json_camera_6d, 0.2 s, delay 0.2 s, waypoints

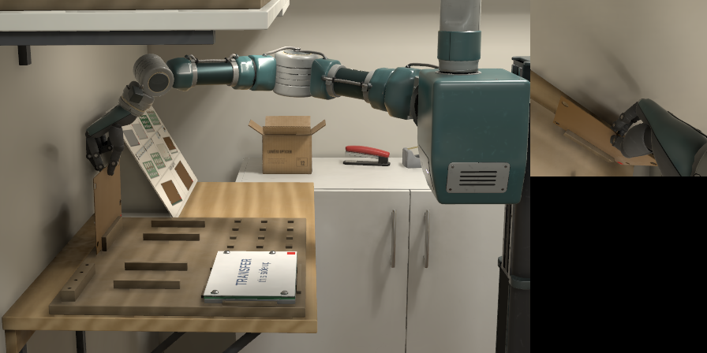R -332 -15 1847, 1 97 23, -100 0 4, 0, tips 15 39 124, 25 50 126, 6 51 125, -10 40 60, -21 40 54. Base. Camera 571, -1 -97 -23
{"arm": {"position": [-0.332, -0.015, 1.847], "rotation": [-0.043, 0.229, -0.972, -0.999, 0.001, 0.044], "gripper": 0.000, "thumb": [0.015, 0.039, 0.124], "index": [0.025, 0.050, 0.126], "middle": [0.006, 0.051, 0.125], "ring": [-0.010, 0.040, 0.060], "little": [-0.021, 0.040, 0.054]}, "base": [0.000, 0.000, 0.000]}

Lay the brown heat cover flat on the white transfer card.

{"arm": {"position": [-0.330, -0.047, 1.839], "rotation": [-0.042, 0.229, -0.972, -0.999, 0.003, 0.044], "gripper": 0.001, "thumb": [0.018, 0.061, 0.115], "index": [0.021, 0.040, 0.121], "middle": [0.005, 0.042, 0.120], "ring": [-0.010, 0.041, 0.058], "little": [-0.021, 0.041, 0.052]}, "base": [0.000, 0.000, 0.000]}
